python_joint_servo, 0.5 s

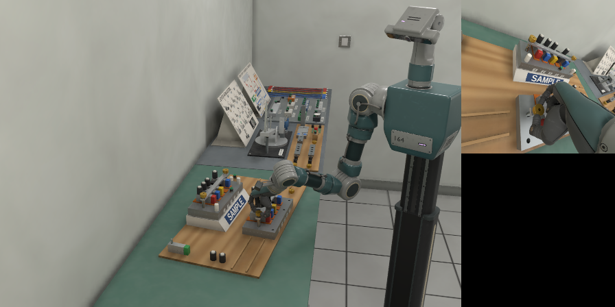R joints -2 9 16 116 -29 -108 75, 364 -394 84, 5 1 -100, -19 -98 -1, 11, tips 17 30 106, 18 66 108, 7 45 63, -10 43 56, -22 42 51. Torso joints 842. Base. Camera 1581 572 959, -69 -62 -38, -67 74 -1
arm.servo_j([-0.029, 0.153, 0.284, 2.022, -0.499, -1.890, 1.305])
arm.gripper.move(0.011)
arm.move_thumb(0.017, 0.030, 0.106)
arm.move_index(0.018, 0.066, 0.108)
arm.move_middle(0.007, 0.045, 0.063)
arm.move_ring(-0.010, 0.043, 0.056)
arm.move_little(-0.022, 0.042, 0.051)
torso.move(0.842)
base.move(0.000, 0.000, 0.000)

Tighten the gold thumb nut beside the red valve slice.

arm.servo_j([-0.196, 0.267, 0.285, 2.124, -0.261, -1.666, 1.081])
arm.gripper.move(0.016)
arm.move_thumb(0.016, 0.026, 0.106)
arm.move_index(0.017, 0.070, 0.108)
